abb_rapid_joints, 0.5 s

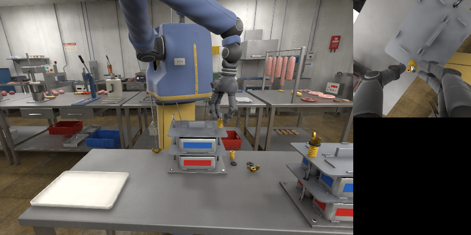R joints 116 15 -114 122 -68 16 1, 573 10 239, -4 -10 -99, -98 -21 6, 31, tips 0 -28 177, 15 26 178, -15 26 178. Torso joints 794. Base. Camera 1241 -381 485, -92 25 -31, 27 96 -2
MoveAbsJ [115.6,14.9,-113.8,121.7,-68.3,15.7,1.0], vmax, fine, tool0;
g_MoveTo 31.2;
Set_thumb [0.0,-27.6,176.6];
Set_index [15.2,26.2,178.1];
Set_middle [-15.2,26.0,177.8];
Set_torso [794.3];
Set_base [0.0,0.0,0.0];

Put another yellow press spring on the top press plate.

MoveAbsJ [117.3,15.4,-112.1,121.8,-69.6,18.1,4.9], vmax, fine, tool0;
g_MoveTo 32.3;
Set_thumb [0.0,-28.1,176.5];
Set_index [15.2,26.9,178.1];
Set_middle [-15.2,27.0,177.7];
